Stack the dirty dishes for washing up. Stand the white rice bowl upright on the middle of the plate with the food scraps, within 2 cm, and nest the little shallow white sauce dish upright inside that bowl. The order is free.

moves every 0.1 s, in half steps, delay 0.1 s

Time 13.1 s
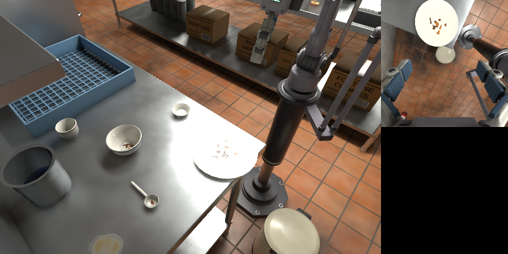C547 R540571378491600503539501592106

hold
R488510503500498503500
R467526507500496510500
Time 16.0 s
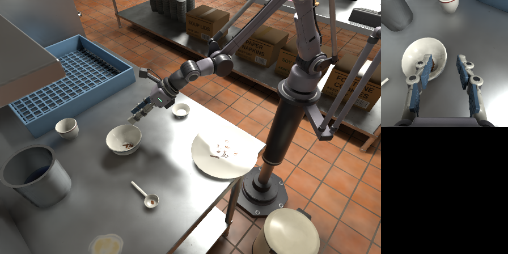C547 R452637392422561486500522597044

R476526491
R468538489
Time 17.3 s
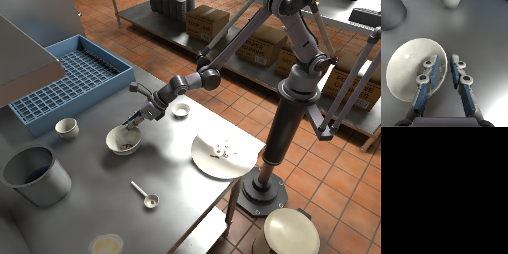C547 R443648390422561486500522597010

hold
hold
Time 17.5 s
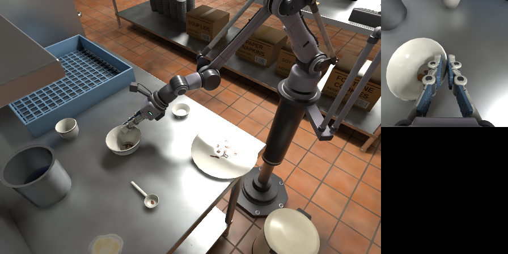C547 R443648390422561486500522598008

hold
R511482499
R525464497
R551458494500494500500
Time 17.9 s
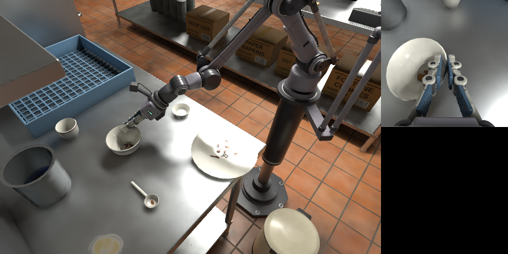C547 R444647390422561486500522598008

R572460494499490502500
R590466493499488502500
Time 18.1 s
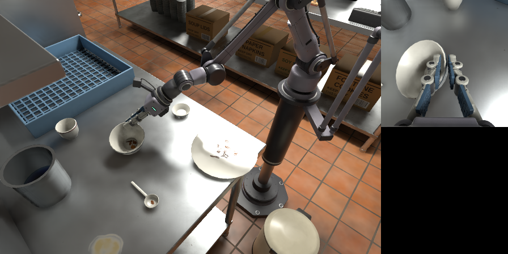C547 R448642389422561485499522598012

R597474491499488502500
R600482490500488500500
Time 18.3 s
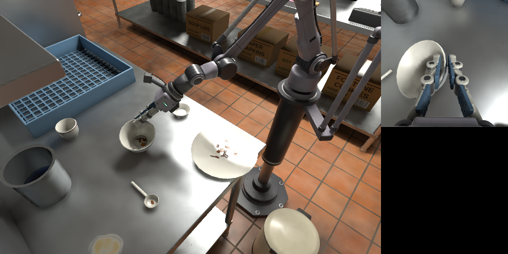C547 R458639388423561482494522597012

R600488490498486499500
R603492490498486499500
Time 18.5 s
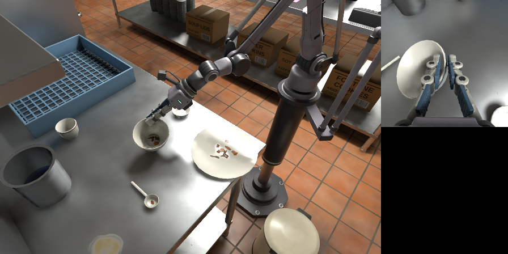C547 R469637388423561478490522597012

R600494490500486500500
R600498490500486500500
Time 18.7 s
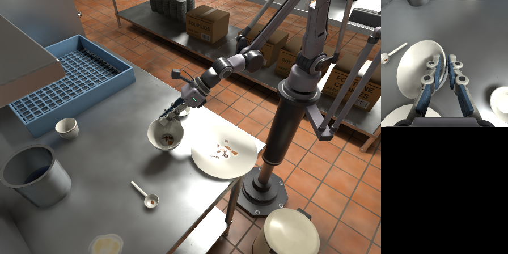C547 R480636387425561474485523596012

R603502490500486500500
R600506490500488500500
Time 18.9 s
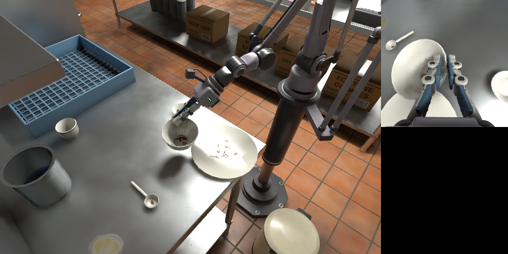C547 R491636386426561470480522595008

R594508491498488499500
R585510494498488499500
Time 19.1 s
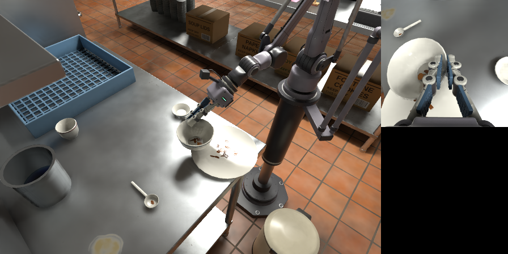C547 R501636385428561467475522594008

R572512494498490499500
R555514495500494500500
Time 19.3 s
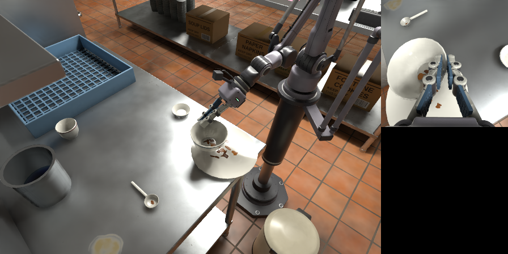C547 R511637384429561464471522593008

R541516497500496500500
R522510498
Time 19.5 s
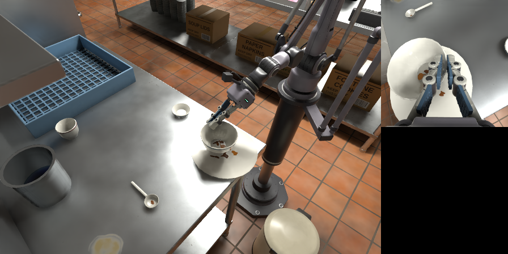C547 R517639384430561462469522592008

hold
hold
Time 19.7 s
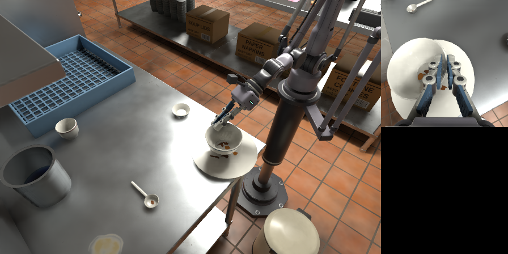C547 R520640383430560461468522592008

hold
R506514499
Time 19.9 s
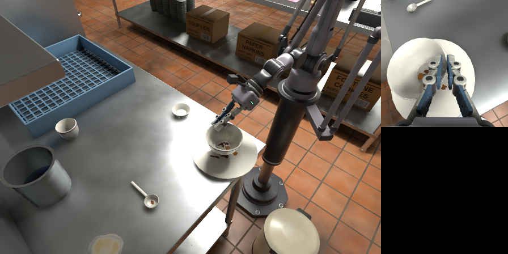C547 R520640383431561461468522592008

R508528499
R507528498
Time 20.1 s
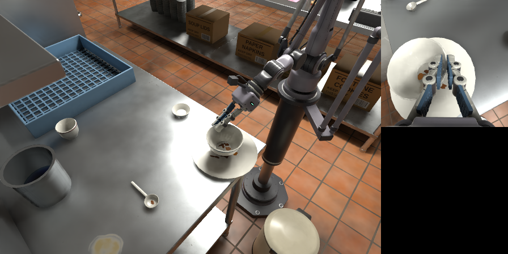C547 R521642383430561461468522592008

R504520501
R502512501
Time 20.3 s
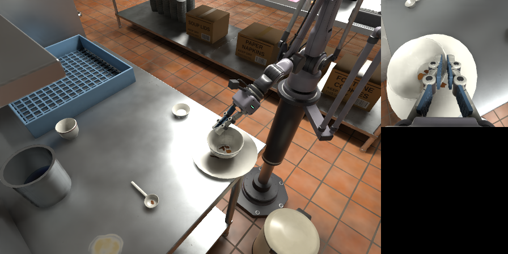C547 R521645383430560461468522592008

R500508500498500499526
hold
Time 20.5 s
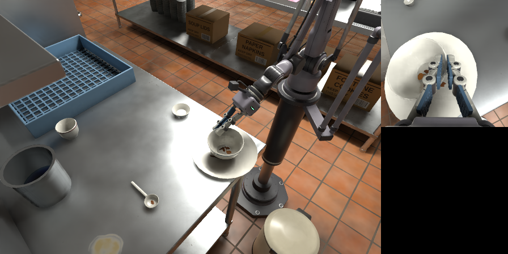C547 R521646383430561461468522592008

hold
hold
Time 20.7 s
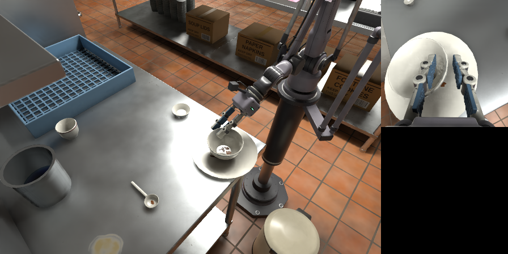C547 R521647383431560461468523592034

hold
hold
R509482505
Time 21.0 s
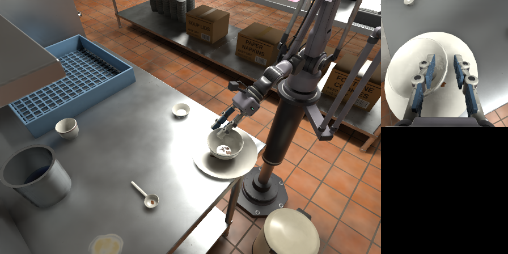C547 R521647383431561461468523592034

R516462513
R512454533497508495500
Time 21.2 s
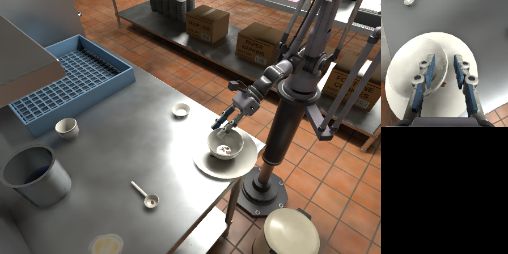C547 R522645383431561461468523592034

R500456551490516490500
R489470565486524486500
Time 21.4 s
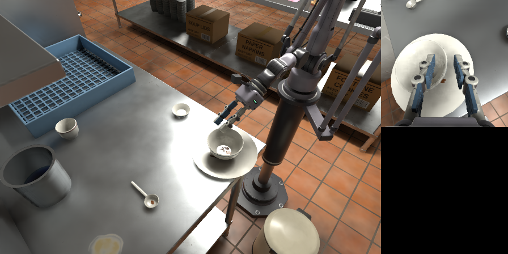C547 R523640386431561462471524593034

R478484572484528485483
R470492573483530483500
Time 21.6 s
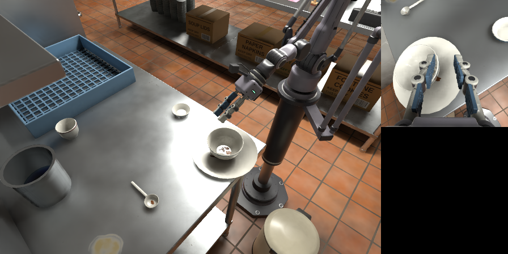C547 R523637393431563465480530593034

R466498571484528485500
R464504571484530485500
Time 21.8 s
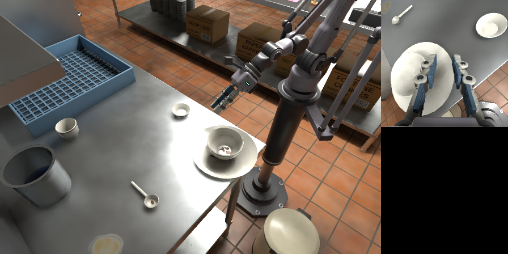C547 R520636401432566468492537593018

R462508570484530485500
R459512567483530483500
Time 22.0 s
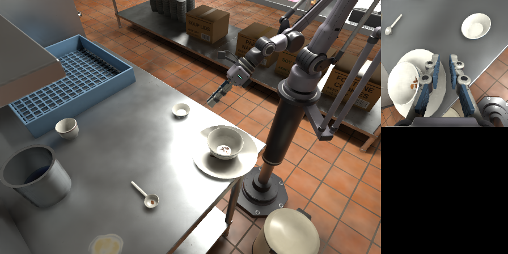C547 R516636408433568471504543590017

R459518564484530482500
R457524560485530483500
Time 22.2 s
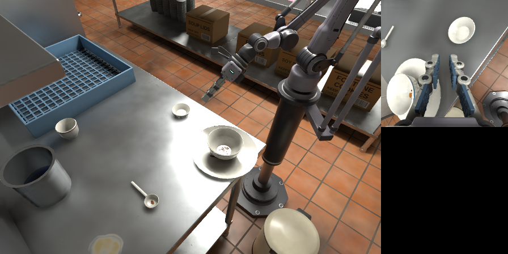C547 R512637416434570473516548586017

R456528555485528483500
R460532537486524486500
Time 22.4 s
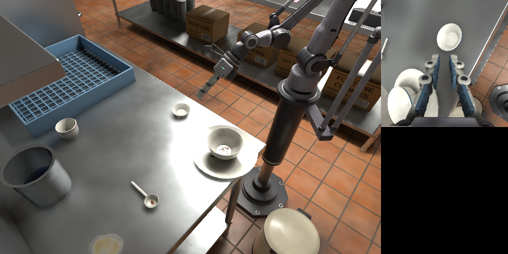C547 R507640422436573476529552581017

R468532521489520488500
R482520509495512493500
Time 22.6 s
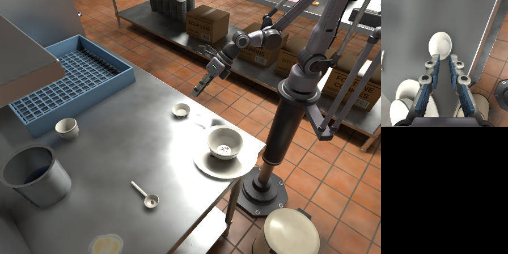C547 R502643427438575478539554574017

hold
R500500500
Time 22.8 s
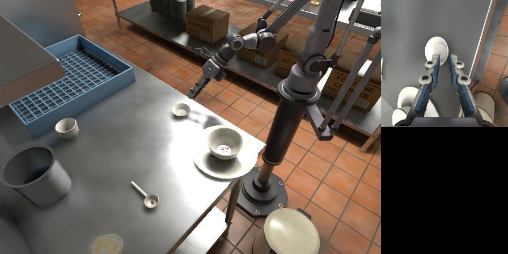C547 R500646428439576479544555571017

hold
hold
hold
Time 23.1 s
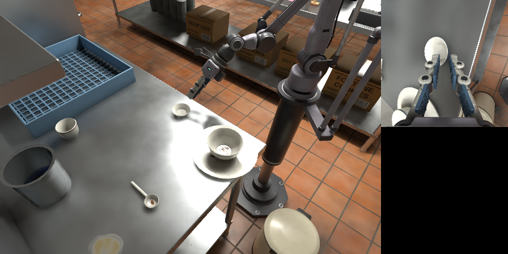C547 R500646428439576479544555571017

R485522496
R473544492
R472546490
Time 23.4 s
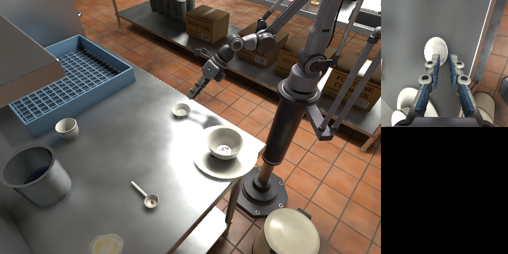C547 R499647427439576479544555571017

R479534494
R488520496
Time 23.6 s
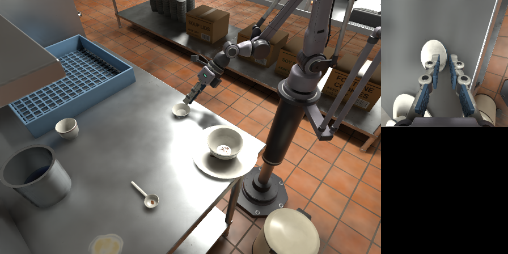C547 R496652426439576479544555571017

R494508498
hold
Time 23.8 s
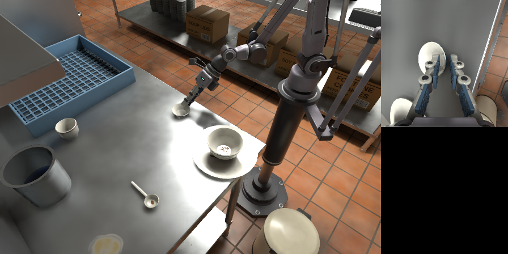C547 R494655426439576479544555571017

R500500500500500500483
hold
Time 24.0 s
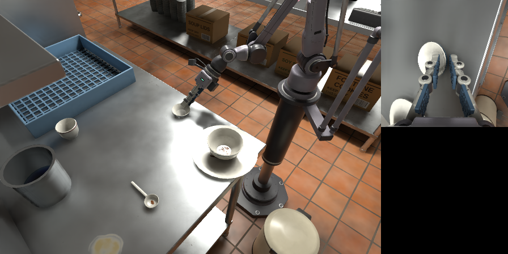C547 R494655426439576479544555571017

hold
hold
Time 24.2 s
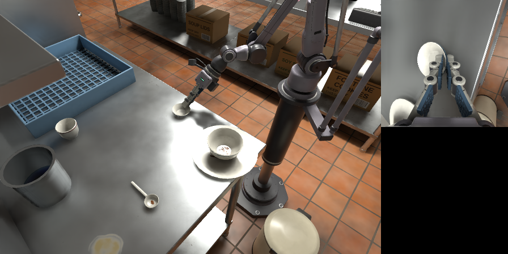C547 R494655426439576479544555571003

hold
hold
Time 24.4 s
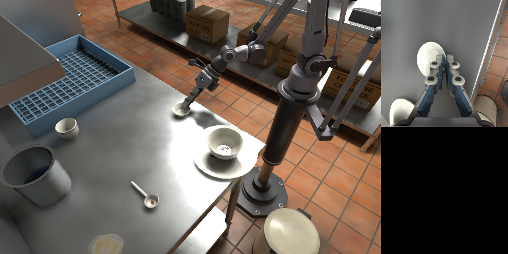C547 R494655426439576479544555571003

R504478495
R507456488500496500500
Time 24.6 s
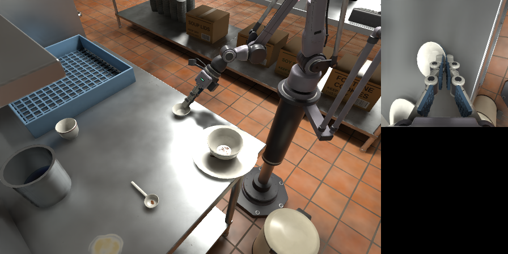C547 R494655426439576479544555571003

R516444474500484500500
R523440459500472500500
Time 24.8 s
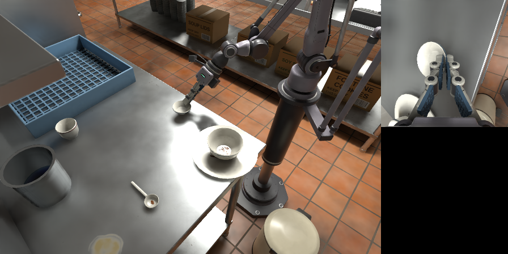C547 R495649424440577478543554572003

R533444447500464500500
R538452440499462502500
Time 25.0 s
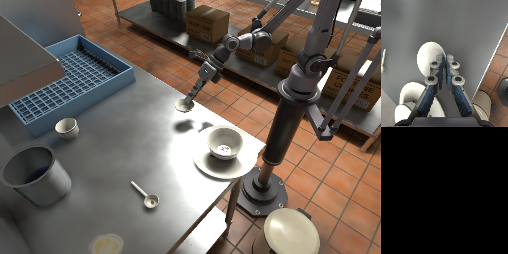C547 R498643419443577471534554577003

R539460436499464502500
R541466433500464500500
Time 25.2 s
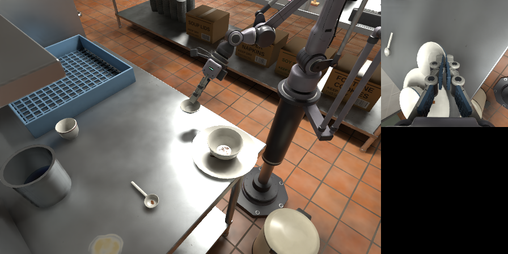C547 R503638413447577464523554581003

R540474434506466499500
R539480436513470500500
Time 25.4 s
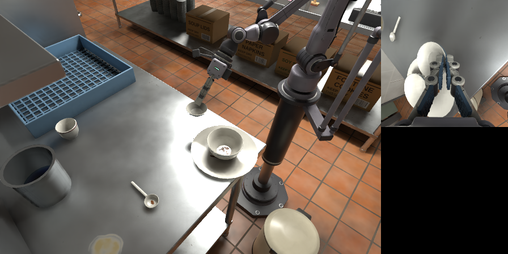C547 R507634405453577458512553584003

R536484442520474503500
R537488445525476504500
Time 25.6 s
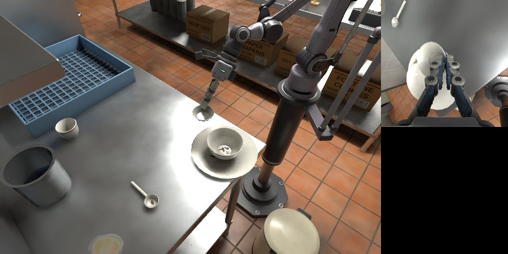C547 R511632399457580458503548588003

R535492444526478503500
R535494444527478501500
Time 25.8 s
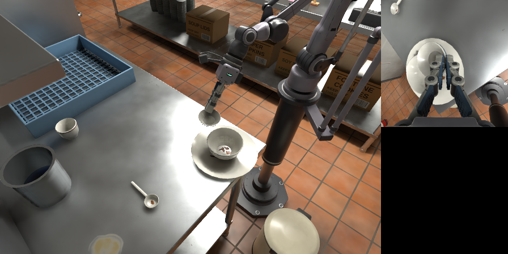C547 R515631393459583462494539592003

R535498444527476501500
R535502446526476503500
